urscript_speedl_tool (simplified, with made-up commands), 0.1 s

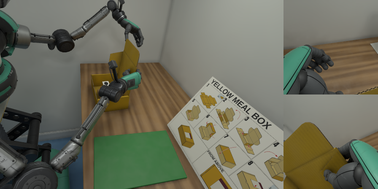R -10 358 687, -20 17 96, 97 -9 22, 3, tips 17 43 122, 20 63 125, 5 60 124, -12 59 122, -28 61 110. L -4 285 873, 16 79 -59, -93 -8 -36, 56, tips 15 -11 125, 21 -82 126, 4 -82 125, -13 -82 121, -27 -85 109. Base. Camera 1350, 8 58 81, 99 -13 0

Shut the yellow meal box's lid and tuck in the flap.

right: speedl(in_tool([0.000, 0.000, 0.000, 0.00, 0.00, 0.00]), a=5)
right: rq_move(255)
right: set_thumb([0.000, 0.000, 0.000])
right: set_index([0.000, 0.000, 0.000])
right: set_middle([0.000, 0.000, 0.000])
right: set_ring([0.000, 0.000, 0.000])
right: set_little([0.000, 0.000, 0.000])
left: speedl(in_tool([0.184, 0.001, 0.085, 0.09, -0.30, 0.02]), a=5)
left: rq_move(106)
left: set_thumb([0.000, 0.000, 0.000])
left: set_index([0.000, 0.000, 0.000])
left: set_middle([0.000, 0.000, 0.000])
left: set_ring([0.000, 0.000, 0.000])
left: set_little([0.000, 0.000, 0.000])
set_base([0.000, 0.000, 0.00])
